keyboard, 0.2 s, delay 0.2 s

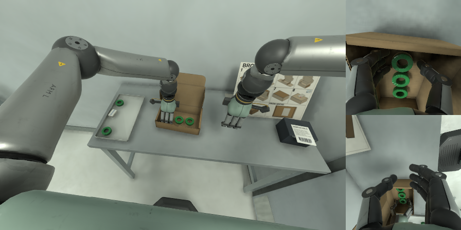R 245 462 346, 3 99 14, -24 14 -96, 27, tips 0 -23 145, 23 22 146, 0 21 146, -23 21 147. L -23 595 461, -1 100 1, 19 0 98, 71, tips 0 40 145, 23 -38 146, 0 -48 146, -23 -38 146. Base. Camera 618, 0 78 62, 100 0 0

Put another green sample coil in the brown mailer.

L> a13 r37 s15 q1 x7 middle 0 2 0 ring 0 2 0
